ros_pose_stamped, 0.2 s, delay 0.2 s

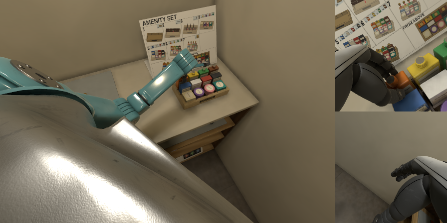R 138 -320 732, 0 0 -100, 88 -48 0, 96, tips 15 -12 123, 21 106 124, 4 106 125. L 529 326 947, 17 -10 -98, -47 -88 1, 25, tips 16 -26 125, 24 -67 125, 6 -66 126. Base. Head 40 58. Camera 86 44 1469, 40 34 -85, 65 -76 0
right_pose: {position: {x: 0.1381, y: -0.3203, z: 0.7315}, orientation: {x: -0.860, y: -0.511, z: 0.002, w: 0.000}}
right_gripper: {position: 0.0960}
right_thumb: {thumb_x: 0.0150, thumb_y: -0.0120, thumb_z: 0.1231}
right_index: {index_x: 0.0212, index_y: 0.1056, index_z: 0.1242}
right_middle: {middle_x: 0.0041, middle_y: 0.1063, middle_z: 0.1253}
left_pose: {position: {x: 0.5288, y: 0.3263, z: 0.9465}, orientation: {x: 0.966, y: -0.240, z: 0.094, w: 0.029}}
left_gripper: {position: 0.0251}
left_thumb: {thumb_x: 0.0162, thumb_y: -0.0263, thumb_z: 0.1246}
left_index: {index_x: 0.0237, index_y: -0.0667, index_z: 0.1250}
left_middle: {middle_x: 0.0061, middle_y: -0.0662, middle_z: 0.1256}
base: {forward: 0.0000, left: 0.0000, turn_left: 0.000}
head: {pan: 0.702, tilt: 1.016}

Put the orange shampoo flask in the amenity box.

right_pose: {position: {x: 0.1383, y: -0.3203, z: 0.7317}, orientation: {x: -0.860, y: -0.511, z: 0.002, w: 0.000}}
left_pose: {position: {x: 0.5294, y: 0.3268, z: 0.9606}, orientation: {x: 0.966, y: -0.240, z: 0.095, w: 0.028}}
left_gripper: {position: 0.0369}
left_thumb: {thumb_x: 0.0152, thumb_y: -0.0206, thumb_z: 0.1246}
left_index: {index_x: 0.0237, index_y: -0.0723, index_z: 0.1250}
left_middle: {middle_x: 0.0061, middle_y: -0.0728, middle_z: 0.1256}
base: {forward: 0.0000, left: -0.0001, turn_left: 0.000}
head: {pan: 0.699, tilt: 1.015}
